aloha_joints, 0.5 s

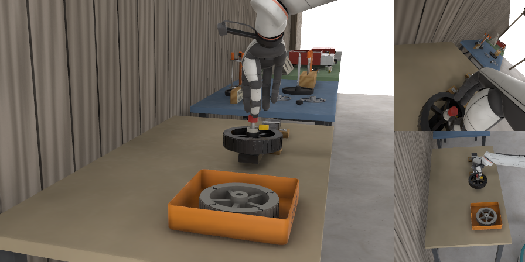R joints 14 40 64 -47 60 40, 800 -261 157, 0 -1 -100, 56 -83 1, 40, tips 21 36 176, 30 97 178, 6 97 178, -18 98 173, -39 101 155. Torso joints 491. Camera 269 808 382, 54 -81 -24, -83 -55 0
[0.244, 0.697, 1.114, -0.827, 1.042, 0.701, 0.30, 0.021, 0.036, 0.176, 0.030, 0.097, 0.178, 0.006, 0.097, 0.178, -0.018, 0.098, 0.173, -0.039, 0.101, 0.155, 0.491]

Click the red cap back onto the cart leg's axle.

[0.220, 0.600, 1.263, -0.848, 1.005, 0.773, 0.29, 0.021, 0.036, 0.176, 0.030, 0.097, 0.178, 0.006, 0.098, 0.178, -0.017, 0.097, 0.173, -0.039, 0.101, 0.155, 0.491]
